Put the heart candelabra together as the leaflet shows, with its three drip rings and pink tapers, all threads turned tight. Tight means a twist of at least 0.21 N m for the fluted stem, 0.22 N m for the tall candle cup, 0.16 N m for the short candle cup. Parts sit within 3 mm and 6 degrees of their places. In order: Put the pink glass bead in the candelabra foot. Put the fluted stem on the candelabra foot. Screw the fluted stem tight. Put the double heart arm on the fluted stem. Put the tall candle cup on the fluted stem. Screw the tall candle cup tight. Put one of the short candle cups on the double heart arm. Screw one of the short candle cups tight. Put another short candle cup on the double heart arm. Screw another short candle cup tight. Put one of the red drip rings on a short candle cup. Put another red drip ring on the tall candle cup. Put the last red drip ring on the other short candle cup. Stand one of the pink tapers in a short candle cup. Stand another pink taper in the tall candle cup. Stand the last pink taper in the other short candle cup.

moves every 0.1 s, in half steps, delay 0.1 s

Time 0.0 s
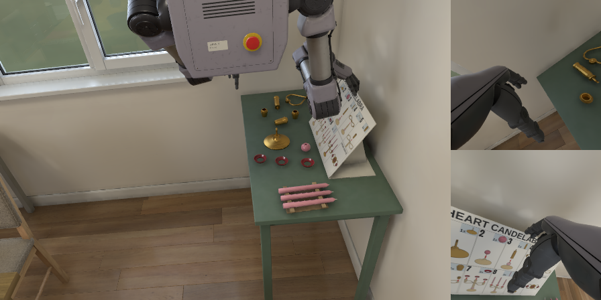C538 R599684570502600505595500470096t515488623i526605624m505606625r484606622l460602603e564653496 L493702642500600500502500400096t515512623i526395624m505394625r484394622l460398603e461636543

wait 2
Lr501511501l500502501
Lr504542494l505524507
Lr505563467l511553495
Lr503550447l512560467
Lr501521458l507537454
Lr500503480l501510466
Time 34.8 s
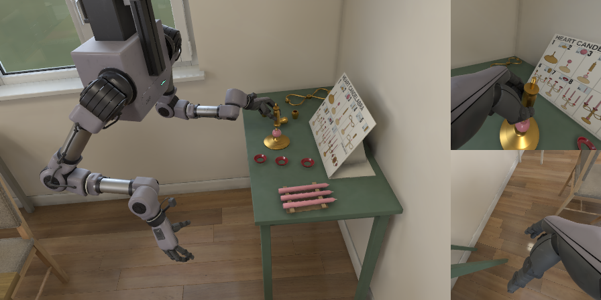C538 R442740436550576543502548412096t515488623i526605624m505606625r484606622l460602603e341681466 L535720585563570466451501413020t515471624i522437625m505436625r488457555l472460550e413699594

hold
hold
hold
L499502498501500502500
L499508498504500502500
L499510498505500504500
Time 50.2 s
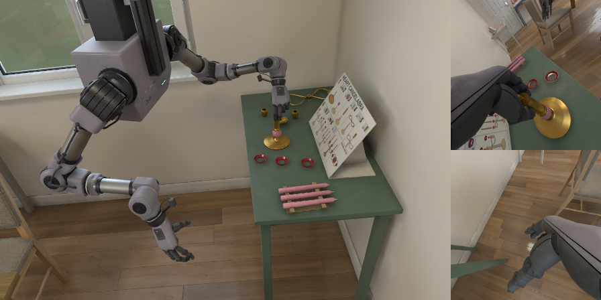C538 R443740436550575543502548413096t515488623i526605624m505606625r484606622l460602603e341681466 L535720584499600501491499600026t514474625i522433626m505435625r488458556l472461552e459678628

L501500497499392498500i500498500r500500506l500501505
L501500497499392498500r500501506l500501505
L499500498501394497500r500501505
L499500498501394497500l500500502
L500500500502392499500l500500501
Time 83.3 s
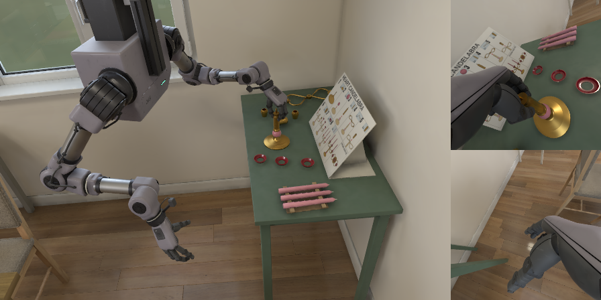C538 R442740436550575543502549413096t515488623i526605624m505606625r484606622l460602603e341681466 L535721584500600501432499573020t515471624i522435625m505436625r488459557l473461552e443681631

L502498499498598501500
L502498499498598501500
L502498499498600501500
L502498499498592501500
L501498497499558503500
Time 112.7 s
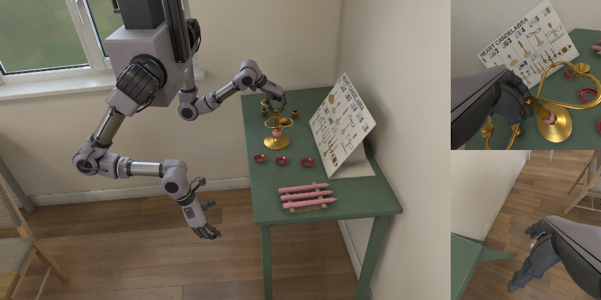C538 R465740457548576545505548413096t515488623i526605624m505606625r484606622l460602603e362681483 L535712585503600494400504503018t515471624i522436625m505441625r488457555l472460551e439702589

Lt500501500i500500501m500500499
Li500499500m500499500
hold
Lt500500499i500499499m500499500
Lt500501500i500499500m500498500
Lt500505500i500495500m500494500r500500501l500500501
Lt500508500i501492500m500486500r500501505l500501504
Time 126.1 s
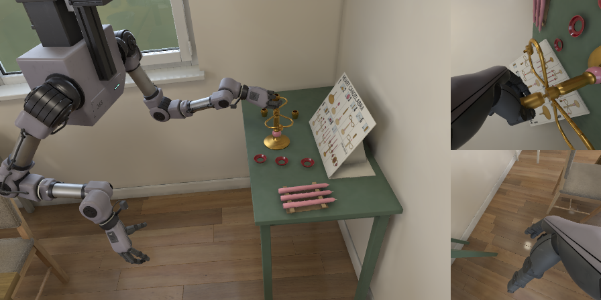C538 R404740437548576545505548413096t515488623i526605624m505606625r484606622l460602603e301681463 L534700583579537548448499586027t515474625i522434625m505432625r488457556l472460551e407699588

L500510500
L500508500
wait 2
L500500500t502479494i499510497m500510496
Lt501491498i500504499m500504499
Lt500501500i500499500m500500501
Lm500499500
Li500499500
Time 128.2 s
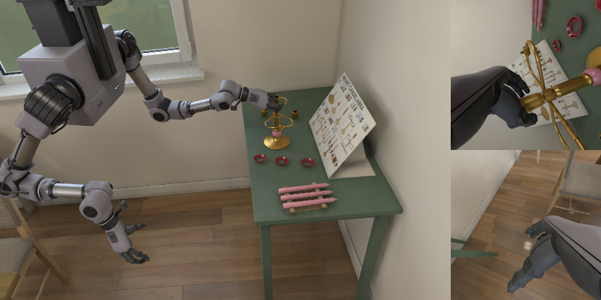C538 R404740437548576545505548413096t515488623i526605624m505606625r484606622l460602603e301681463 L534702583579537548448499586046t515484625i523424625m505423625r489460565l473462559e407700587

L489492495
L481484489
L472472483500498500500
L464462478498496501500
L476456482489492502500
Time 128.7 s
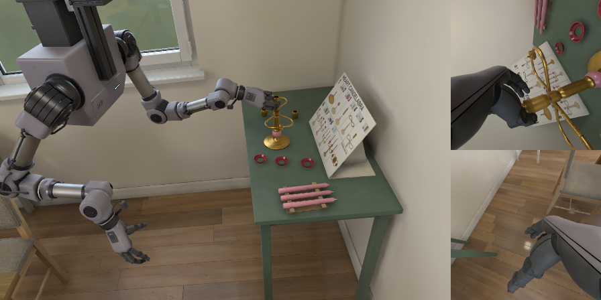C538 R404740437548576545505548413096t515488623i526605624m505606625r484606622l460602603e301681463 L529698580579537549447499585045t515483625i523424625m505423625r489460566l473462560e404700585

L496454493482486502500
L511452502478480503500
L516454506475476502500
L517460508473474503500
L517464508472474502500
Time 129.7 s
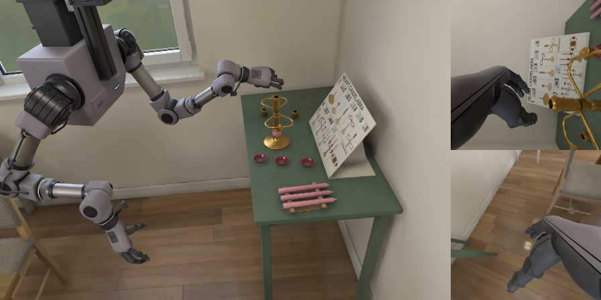C538 R404740437548576545505548413096t515488623i526605624m505606625r484606622l460602603e301681463 L533680582555564553419527551045t515483625i523424625m505423625r489460566l473462560e419697576

L511498509474474505500
L509502511476474507500
L511504509476474507500
L509506511477474505500
L509508511477472505500
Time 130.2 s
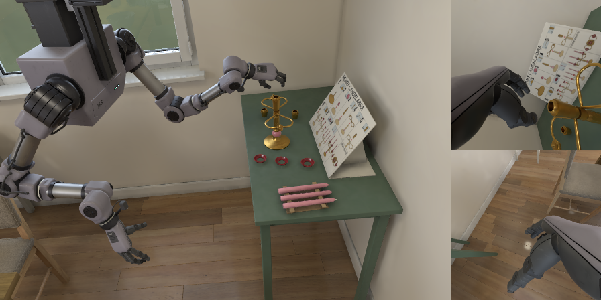C538 R404740437548576545505548413096t515488623i526605624m505606625r484606622l460602603e301681463 L535681585539579547408532523045t515483625i523424625m505423625r489460566l473462560e426693574

L508508512479472504500
L509508511479470504500
L507506510479470504500
L506504508479470504500
L506500508481470503500
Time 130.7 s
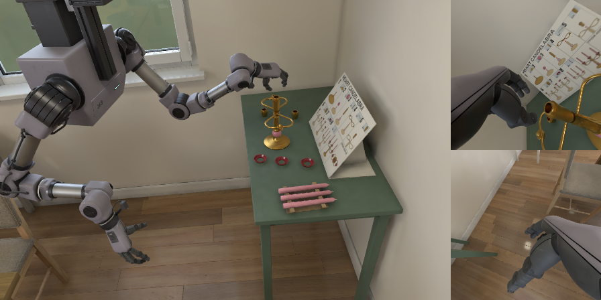C538 R404740437548576545505548413096t515488623i526605624m505606625r484606622l460602603e301681463 L536683587524589538405530490045t515483625i523424625m505423625r489460566l473462560e432689573

L506500508482468505500
L504498507483468504500
L505496504484468501500
L504496502484468501500
L502494503484468501500
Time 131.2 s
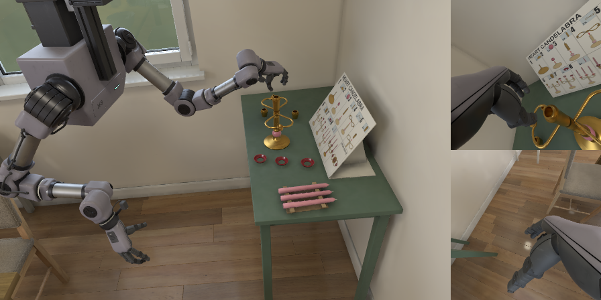C538 R404740437548576545505548413096t515488623i526605624m505606625r484606622l460602603e301681463 L537683589512595528412524458045t515483625i523424625m505423625r489460566l473462560e439684571

L502492503484468501500
L501492502484466501500
L502494499486468500500
L501494497488468501500
L501496497488466501500
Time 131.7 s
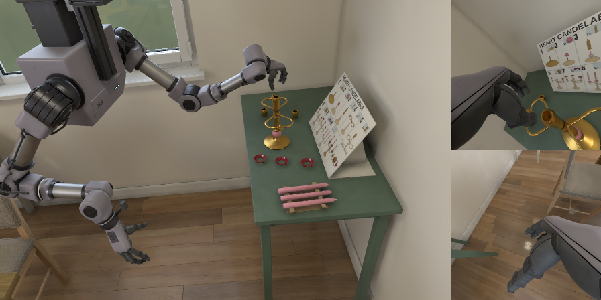C538 R404740437548576545505548413096t515488623i526605624m505606625r484606622l460602603e301681463 L537682589505599516429515431045t515483625i523424625m505423625r489460566l473462560e446678568

L501496497487466499500
L501498497488466501500
L499502496490464499500
L500506493490464499500
L499510491491464501500
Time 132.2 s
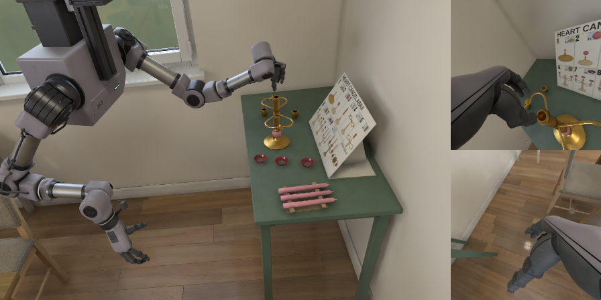C538 R404740437548576545505548413096t515488623i526605624m505606625r484606622l460602603e301681463 L537681587502600506456507411045t515483625i523424625m505423625r489460566l473462560e451672565

L497512492494464502500
L496514491494464502500
L496518491496464501500
L494520492498466501500
L494516494498470501500
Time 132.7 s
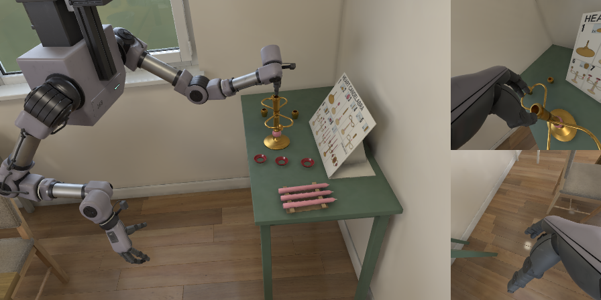C538 R404740437548576545505548413096t515488623i526605624m505606625r484606622l460602603e301681463 L536685585501600501487501401045t515483625i523424625m505423625r489460566l473462560e456666563

L494514494498476501500
L498508497500488500500
hold
hold
L500510500498500501500t500498500m500501500
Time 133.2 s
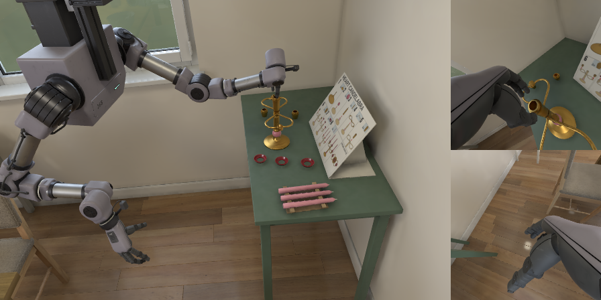C538 R404740437548576545505548413096t515488623i526605624m505606625r484606622l460602603e301681463 L535688584500600501502501400045t515483625i523424625m505423625r489460566l473462560e457663561

L500522500t500494499i500503500m500503499l500500499
L498532501t500498500i500501500m500502500l500501500
L498534501i500501500
L500528500t500502500
L500520500
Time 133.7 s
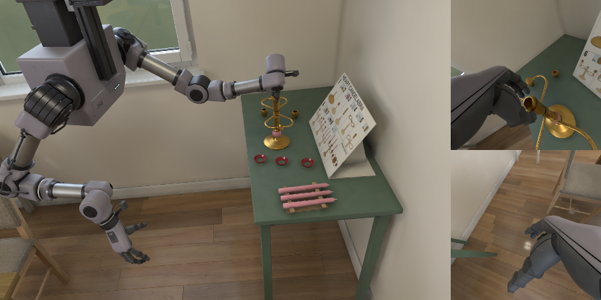C538 R404740437548576545505548413096t515488623i526605624m505606625r484606622l460602603e301681463 L535695584500600500502500400041t515480625i523425625m505425625r489460566l473463560e456665562

L500512500
hold
hold
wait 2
Lt500498500i500502500m500502500
L503500501499504498500t500495500i500505500m500505500
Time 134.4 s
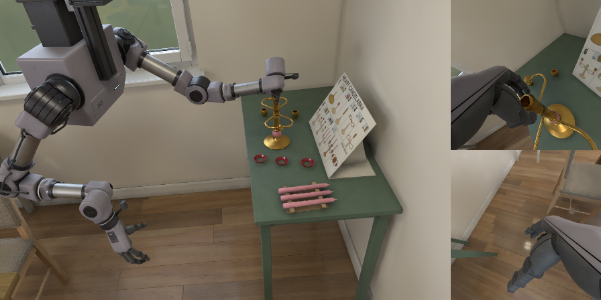C538 R404740437548576545505548413096t515488623i526605624m505606625r484606622l460602603e301681463 L535697584500600500502500400041t515481624i523425625m505425625r489460566l473463560e456666562

L503500501499508498500m500505500
L500500500500508500500t500495500i500505500m500505500
L498500501500512500500t500501500i500505500m500505500
L500500500500520500500t500500499i500501500m500501500
L500502500500532500500t500495499i500502499m500502499l500499499
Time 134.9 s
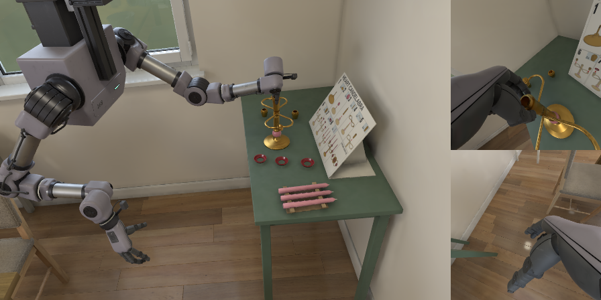C538 R404740437548576545505548413096t515488623i526605624m505606625r484606622l460602603e301681463 L535697584500600500493500400033t515478625i522431626m505431626r489460566l473463560e454668562

L499500498500548500500t500489498i500503499m500503498r500499498l500500498
L500500500500572500500t500489498i500504499m500504498r500500497l500500497
L500500500500588500500t500493499m500503499r500500497
L500500500499596498500t500493499i500505499m500504499r500500497l500500497
L501500502499600498500t500491499r500500497
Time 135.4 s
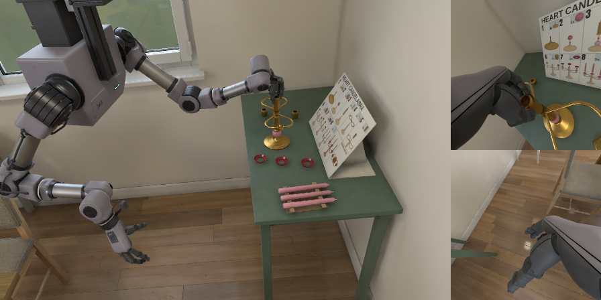C538 R404740437548576545505548413096t515488623i526605624m505606625r484606622l460602603e301681463 L535697584500600500438500422031t515476624i523430625m505431625r489460562l473463557e446678567

L501500502499602498500t500490498i500506499m500505499r500500497l500500498
L500500500500602500500t501489498r500499497l500499498
L500500500500602500500r500499497l500499498
L500500500497600499500l500499498
L500500500497602499500r500499498l500499498
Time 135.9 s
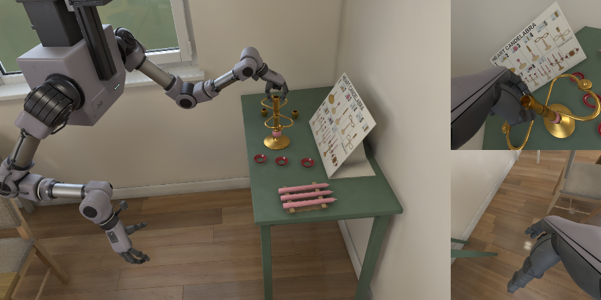C538 R404740437548575545505548413096t515488623i526605624m505606625r484606622l460602603e301681463 L535697584500600501400500504030t515476624i522431625m505432625r488459558l473462553e439684586

L501500502497600499500
L501500502498598501500
L500500500498600501500
L500500500497600502500t500489497m500504498r500499500l500499499
L501500502497596502500
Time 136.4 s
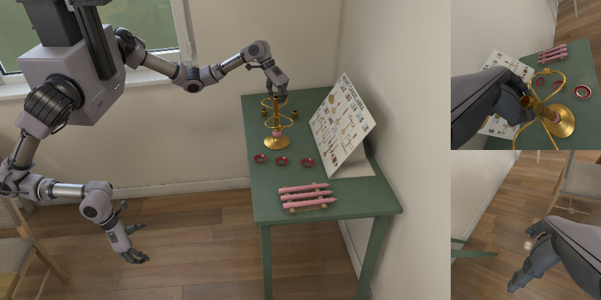C538 R404740437548575545505548413096t515488623i526605624m505606625r484606622l460602603e301681463 L535697584501600501443500582030t516476624i522431625m505432625r488458556l473461551e446674601

L501500502498590501500
L500500500500578500500
L500498500500564500500t499490498
L499498498499536503500
hold
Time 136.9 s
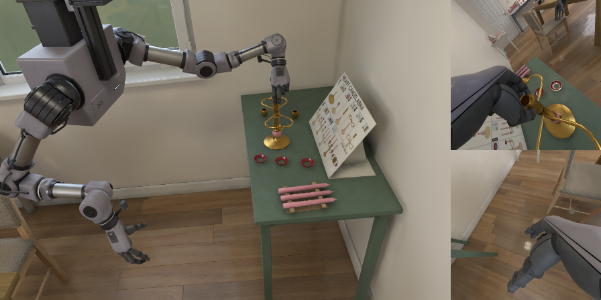C538 R404740437548576545505548413096t515488623i526605624m505606625r484606622l460602603e301681463 L535697584501600499511501599030t516476624i523430625m505432625r488457556l472460551e462653592

L499498498501502502500t499491499m500504499
Lt499494499i500505499m500503499
Lt499496499i500503499m500502499
L500500500500498500500t500499500i500501500m500501500
L500500500500494500500t500499500i500499500m500499500
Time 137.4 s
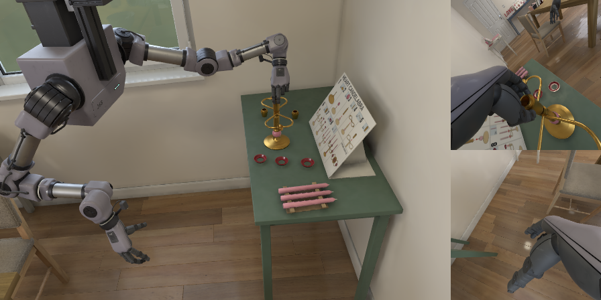C538 R404740437548576545505548413096t515488623i526605624m505606625r484606622l460602603e301681463 L535697584500600499513501599031t515477624i522431625m505432625r488457556l472460551e464650591

L500500500500486500500t501500500
L500500500500472500500i500498500m500499500
L501502502500442500500t500501500m500498500
L500502500500418500500t500503499i500496500m500496500
L497502499498404501500
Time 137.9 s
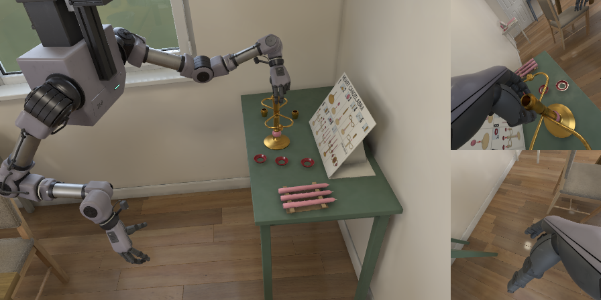C538 R404740437548576545505548413096t515488623i526605624m505606625r484606622l460602603e301681463 L536697584500600500480500598035t515478624i523428625m505429625r488457556l472460551e458660596

L497500499498398501500t500502500m500497500r500501502l500501502
L500500500499394498500r500501505l500501504
L501500497499394498500r500501505l501502506
L501502497500392500500r500501505l500502505
L502500499500394500500r500501504l500501504
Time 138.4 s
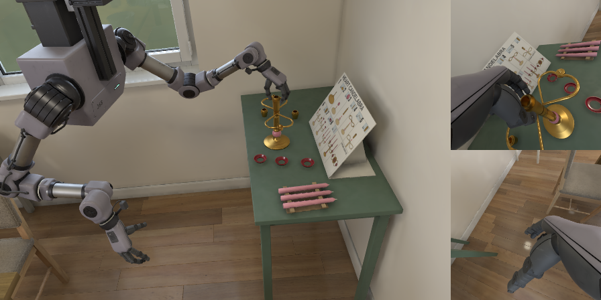C538 R404740437548576545505548413096t515488623i526605624m505606625r484606622l460602603e301681463 L535697584500600499408500540041t515481624i523425625m505426625r488458561l473462556e441679599

L500500500502394499500r500501504l500500503
L500500500503392501500r500501503
L500502500501392502500
L502500499502396503500
L502500499504394502500
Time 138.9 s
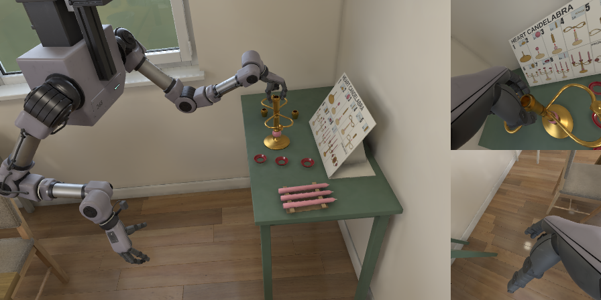C538 R404740437548576545505548413096t515488623i526605624m505606625r484606622l460602603e301681463 L535697584501600498416499446041t515481624i523425625m505426625r489460566l473462559e440684577

L501500497504392502500
L501500497502394503500
L500498500502398503500
L500496500504434502500
hold
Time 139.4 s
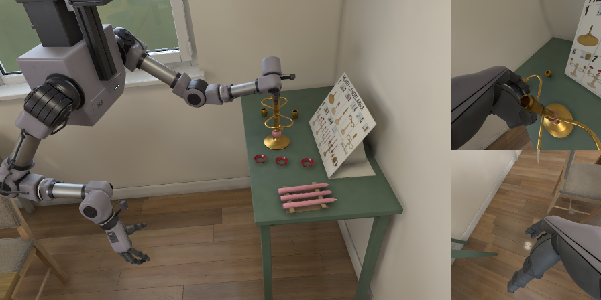C538 R404740437548576545505548413096t515488623i526605624m505606625r484606622l460602603e301681463 L535697584501600499494499400041t515481624i523425625m505426625r489460566l473462559e453670563

L497500499501496502500
hold
hold
hold
L502502499
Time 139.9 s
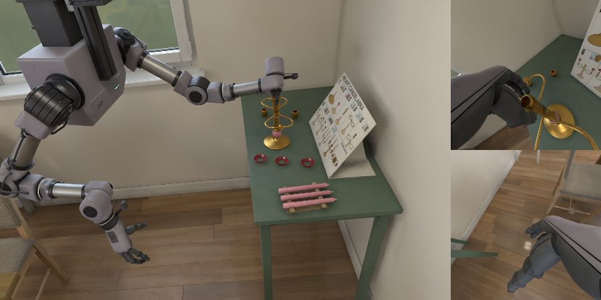C538 R404740437548576545505548413096t515488623i526605624m505606625r484606622l460602603e301681463 L535696584500600500499500400041t515481624i523425625m505426625r489460566l473462559e455667562

hold
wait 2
Lt500499500i500502500m500501500
L501500502500504500500t500495500i500505500m500505500
L501500502500506500500i500505500
L498500501500508500500t500496500i499505500m500505500
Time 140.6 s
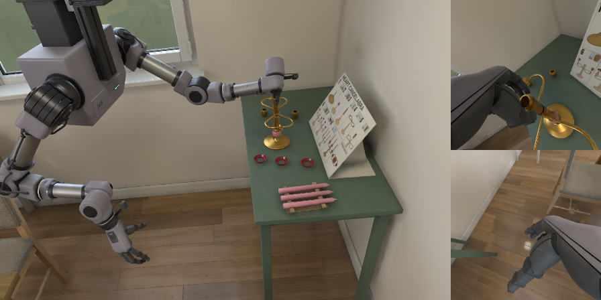C538 R404740437548576545505548413096t515488623i526605624m505606625r484606622l460602603e301681463 L535697584500600500498500400038t515480624i523427625m505427625r489460566l473462559e455667562

L498500501500514500500t500501500i499505500m500505500
L500500500500520500500t500499500i500501500m500501500
L500500500500532500500t500494499i500502499m500501499r500500499
L501500497500548500500t501489498i500504499m500502499r500500497l500500498
L500502500500570500500t501488497i500506498m500504498
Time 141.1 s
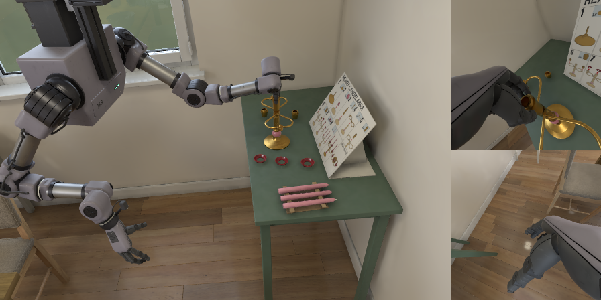C538 R404740437548576545505548413096t515488623i526605624m505606625r484606622l460602603e301681463 L535697584500600500481500402032t515478624i522431626m505431625r489460566l473462559e452671563

L498502501499588498500r500500497l500500497
L498500501499596498500t500489498i499507499m500506499r500500497
L500500500500600500500m500505499l500500498
L501500502500600500500r500500497l500500498
L501500502500602500500l500500498
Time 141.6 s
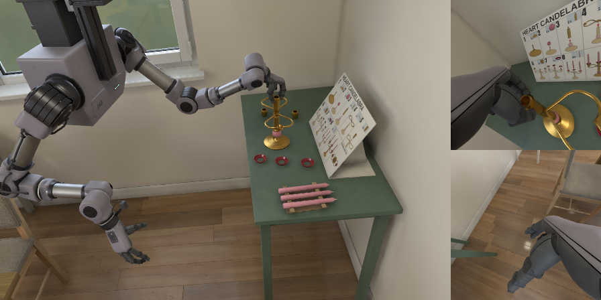C538 R404740437548576545505548413096t515488623i526605624m505606625r484606622l460602603e301681463 L535697584500600500417500444030t516476624i522432625m505432625r489460561l473462556e441683573

L501500502497600499500i500505498r500499497l500499498
L499500503497600499500
L499500503498602501500i500505499r500499498l500499498
L501500502498600501500
L501500502497600499500
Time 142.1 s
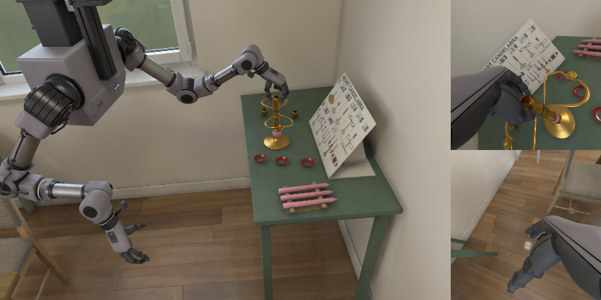C538 R404740437548575545505548413096t515488623i526605624m505606625r484606622l460602603e301681463 L535697584500600501406500534030t516476624i522431625m505432625r488459557l473461553e440681595

L501500502497602499500r500499499l500499499
L501500502498602501500
L501500502498598501500
L503500501498588501500
L503500501499574503500t498489497r500499500l500499499
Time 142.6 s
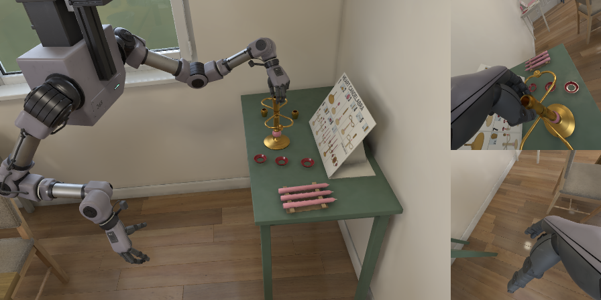C538 R404740437548576545505548413096t515488623i526605624m505606625r484606622l460602603e301681463 L535697584501600500470500595030t516476624i522431626m505432625r488458556l472460551e453666599

L501498502501562502500
L500498500501540502500
hold
hold
L502498499501500502500
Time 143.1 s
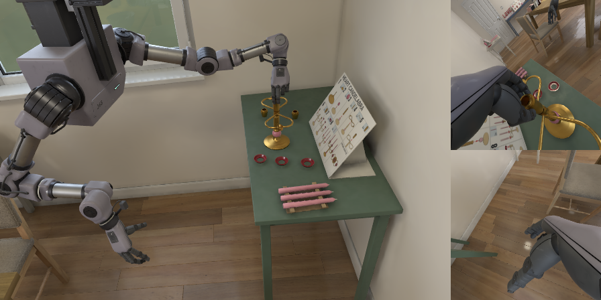C538 R404740437548576545505548413096t515488623i526605624m505606625r484606622l460602603e301681463 L535697584501600500515500599030t516476624i522431626m505432625r488457556l472459550e465649590

hold
L500498500500500500500
hold
hold
L502498499501498502500t499492499i500505499m500504499
